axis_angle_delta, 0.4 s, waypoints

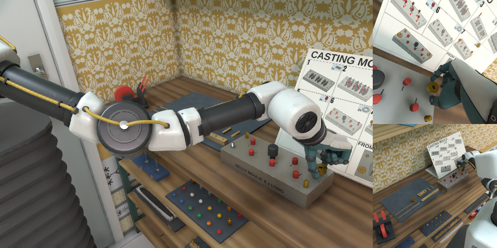R 501 -690 63, 5 -2 -100, 93 -37 5, 18, tips 6 25 124, 23 71 126, 6 44 72, -10 40 66, -21 40 59. Base. Camera -99 -854 522, 63 61 -48, 65 -75 -10

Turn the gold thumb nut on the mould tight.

position: 0.0 0.0 0.0; gripper: 0.0; thumb: -0.4 1.4 -0.1; index: 0.6 -1.3 -0.2; middle: 0.0 0.0 0.0; ring: 0.0 0.0 0.0; little: 0.0 0.0 0.0
base: 0.1 0.0 0.0
